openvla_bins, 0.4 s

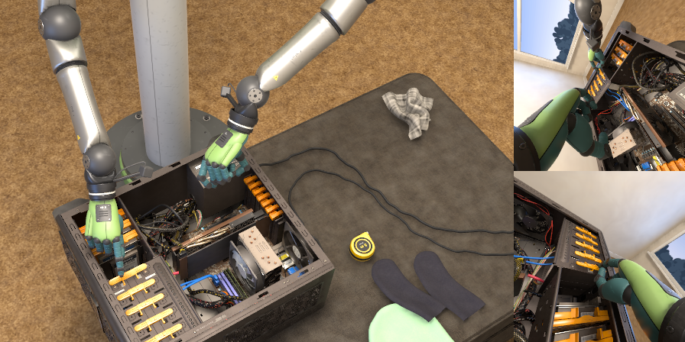R -328 187 1754, -4 72 70, 13 70 -71, 0, tips 33 78 95, 30 111 121, 5 40 64, -10 37 59, -22 38 55. L -68 26 1734, 19 82 55, 84 -42 34, 32, tips 16 -14 108, 16 -79 109, 6 -43 74, -10 -40 66, -21 -39 59. Camera 2211, 5 -57 -82

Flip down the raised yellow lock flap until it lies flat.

129 130 128 128 128 128 0 128 128 128 128 128 128 128 128 128 128 128 128 128 128 128 128 128 128 128 128 128 85 128 128 128 128 128 128 128 128 128 128 128 128 128 128 128
